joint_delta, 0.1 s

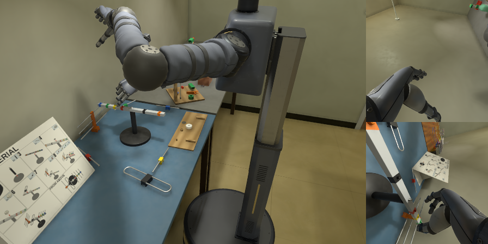R joints 45 18 -63 98 28 -53 -31, 571 56 206, 65 -5 -75, 8 100 0, 45, tips 15 10 126, 22 86 128, 5 53 111, -10 40 66, -21 39 59. L joints 117 70 -101 127 56 -26 10, 548 165 545, 79 -11 -61, -26 84 -48, 96, tips 15 12 123, 21 -106 124, 4 -106 125, -13 -107 122, -28 -104 102. Torso joints 830. Camera -51 993 792, 27 -79 -55, -95 -32 0

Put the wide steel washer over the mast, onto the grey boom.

R500500500500500500500526t500478497i494520496m501490468l500500500 Li500500500m500500500
